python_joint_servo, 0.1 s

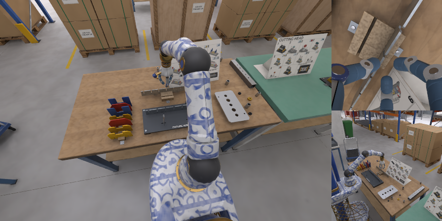R joints 5 45 12 72 -9 64 8, 625 23 107, -1 0 -100, 100 -1 -1, 23, tips 0 -19 147, 17 10 146, -17 10 146. Torso joints 521. Base. Camera 10 138 712, 54 -10 -83, -18 -98 0
arm.servo_j([0.081, 0.792, 0.205, 1.260, -0.158, 1.113, 0.142])
arm.gripper.move(0.023)
arm.move_thumb(0.000, -0.019, 0.147)
arm.move_index(0.017, 0.010, 0.146)
arm.move_middle(-0.017, 0.010, 0.146)
torso.move(0.521)
base.move(0.000, 0.000, 0.000)

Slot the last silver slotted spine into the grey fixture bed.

arm.servo_j([0.082, 0.793, 0.204, 1.277, -0.159, 1.089, 0.143])
arm.move_thumb(0.000, -0.020, 0.146)
